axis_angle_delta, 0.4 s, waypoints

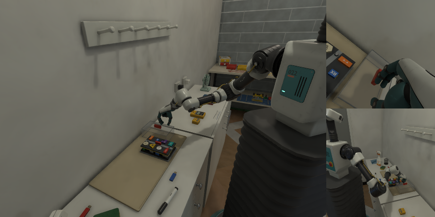R 388 -476 938, 2 -1 -100, 76 -65 2, 27, tips 15 25 124, 24 68 125, 7 68 125, -10 40 66, -22 39 59. Base. Camera 630 383 1487, -23 -86 -45, -96 27 -3

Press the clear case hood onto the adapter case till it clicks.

position: 0.7 -0.7 0.6; rotation: -0.01 0.00 1.00 15.3; gripper: 2.7; thumb: 0.0 0.0 0.0; index: 0.0 0.0 0.0; middle: 0.0 0.0 0.0; ring: 0.0 0.0 0.0; little: 0.0 0.0 0.0
base: 0.0 0.0 0.0
